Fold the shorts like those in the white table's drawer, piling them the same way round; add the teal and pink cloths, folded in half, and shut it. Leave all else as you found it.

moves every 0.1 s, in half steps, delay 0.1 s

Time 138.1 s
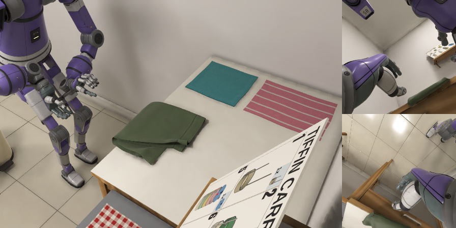C543 R378727498581514443489599508036t514521624i521573626m504573625r487573622e311669468 L402727534581514443489599508037t515479625i521427626m504427626r487426621e391712624

hold
hold
hold
hold
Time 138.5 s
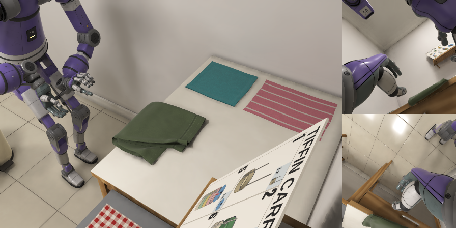C543 R374727500581514443489599508036t514521624i521573626m504573625r487573622e305669471 L399727535581514443489599508037t515479625i521427626m504427626r487426621e385712626

hold
hold
hold
hold
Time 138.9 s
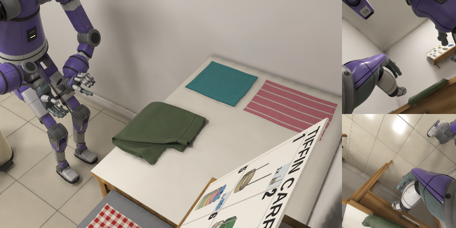C543 R375727500581514443489599508036t514521624i521573626m504573625r487573622e305669471 L399727535581514443489599508037t515479625i521427626m504427626r487426621e386712626

R498506501e492512503 L498506501
R498520501e479534508 L498520501e487520509
R498536501501500502500e468558510 L498534501501500502500e480538514
R498546501e466570511 L497548502e479548512
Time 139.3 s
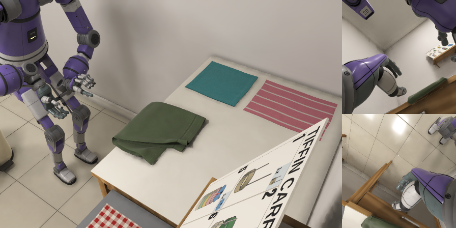C543 R375730500581514443488599508036t514521624i521573626m504573625r487573622e304672471 L399730535581514443488599508037t515479625i521427626m504427626r487426621e385714627

R498554501e469572515 L498554501e482550505
R500550500e476564512 L500550500e488548504
R500546500e480560509 L500546500e492546503
R500538500e483554507 L502538499e495544503
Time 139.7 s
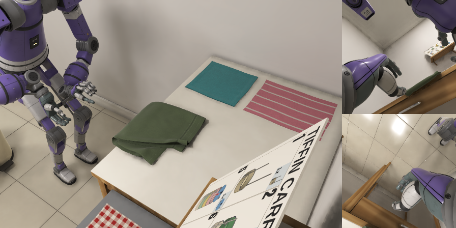C543 R374740500581515443488599509036t514521624i521573626m504573625r487573622e298686474 L399740536581515443488599509037t515479625i521427626m504427626r487426621e381724628

R500542500e482556510 L502542499e494544502
R502540499e484554509 L499540498e494542502
R502540499e482552510 L499540498e496542501
R500540500e481554511 L502538499e496542501
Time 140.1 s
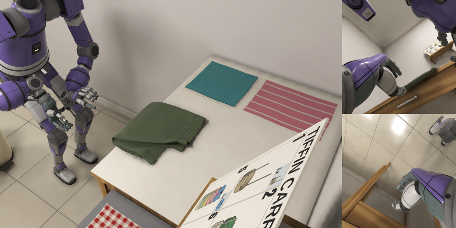C543 R375748500581515443488599509036t514521624i521573626m504573625r487573622e294697476 L399748535581515443488599509037t515479625i521427626m504427626r487426621e380733629

R500534500499500498500e479552512 L502532499499500498500e498542504
R502518499e479542512 L502518499e497532507
Re485520510
hold
